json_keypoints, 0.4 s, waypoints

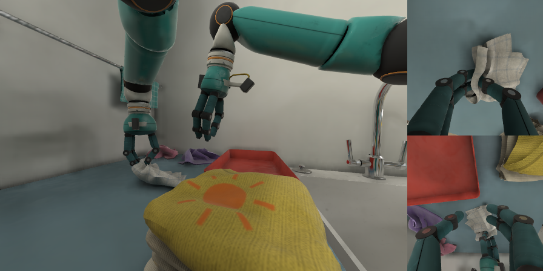R 534 -35 149, 18 14 -97, -86 50 -9, 40, tips 0 -29 146, 12 28 147, -12 28 147. L 602 156 53, 1 -3 -100, 5 -100 3, 0, tips 0 8 144, 12 -4 146, -12 -3 146. Base. Head -3 3. Camera 194 -5 157, 100 -5 -5, -5 -100 0
{"right": {"points": [512.4, -52.3, 266.1, 559.8, -50.4, 151.8, 507.8, -20.4, 146.6], "thumb": [0.0, -29.2, 145.8], "index": [11.5, 28.2, 146.8], "middle": [-11.5, 28.0, 146.6]}, "left": {"points": [600.4, 159.8, 173.2, 602.0, 146.3, 53.5, 601.0, 166.3, 52.9], "thumb": [0.0, 8.4, 144.2], "index": [11.5, -3.6, 146.5], "middle": [-11.5, -3.1, 145.9]}, "base": [0.0, 0.0, 0.000], "head": [-0.051, 0.050]}

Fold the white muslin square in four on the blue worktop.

{"right": {"points": [512.4, -51.3, 265.8, 560.2, -50.0, 151.7, 507.6, -20.6, 146.0], "thumb": [0.0, -29.3, 145.7], "index": [11.5, 28.3, 146.8], "middle": [-11.5, 27.4, 146.5]}, "left": {"points": [600.7, 157.4, 179.5, 601.9, 143.7, 59.9, 600.8, 163.8, 59.3], "thumb": [0.0, -18.4, 127.1], "index": [11.5, 19.8, 133.0], "middle": [-11.5, 18.0, 133.6]}, "head": [-0.049, 0.051]}
